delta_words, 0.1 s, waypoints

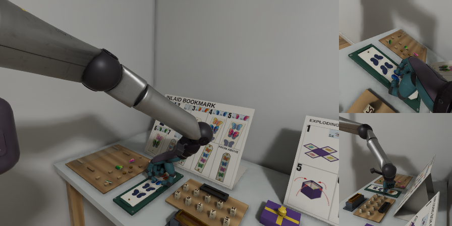R -22 415 578, -12 98 -15, -89 -4 45, 10, tips 18 28 107, 18 63 108, 6 43 68, -10 41 60, -22 40 54. Base. Camera 423, 1 26 96, 100 -4 0

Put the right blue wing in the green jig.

R left 2 up 6 away 2 tipaway 0 open 1t500499500i500500500m500500500r500500500l501499501 B500499500
